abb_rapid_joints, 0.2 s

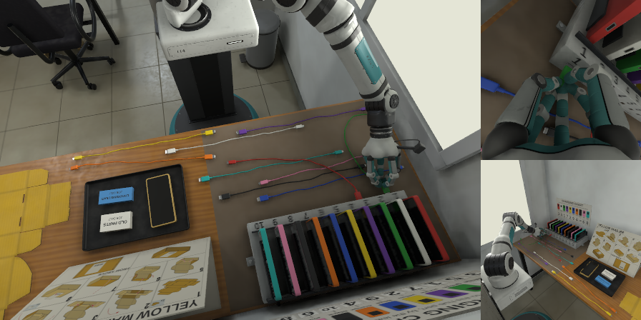R joints -49 67 65 -79 39 -141, 698 496 845, 79 -4 -61, -21 -96 -21, 2, tips 0 -10 145, 21 -7 141, 12 7 144, 3 2 147, -6 -2 150. Torso joints 675. Base. Camera 843 25 1599, -38 6 -92, 20 98 -2
MoveAbsJ [-48.9,67.3,64.8,-79.3,39.4,-140.8], vmax, fine, tool0;
g_MoveTo 2.2;
Set_thumb [0.0,-9.8,145.0];
Set_index [21.2,-6.9,141.0];
Set_middle [11.7,7.3,144.5];
Set_ring [3.1,1.8,147.2];
Set_little [-6.0,-2.0,150.3];
Set_torso [674.6];
Set_base [0.0,0.0,0.0];

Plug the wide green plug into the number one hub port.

MoveAbsJ [-49.1,67.7,65.0,-83.0,40.3,-137.2], vmax, fine, tool0;
g_MoveTo 0.4;
Set_thumb [0.0,0.5,138.5];
Set_index [19.8,-5.9,140.1];
Set_middle [-1.6,-2.4,135.5];
Set_ring [11.7,-15.8,134.5];
Set_little [18.9,5.8,134.4];
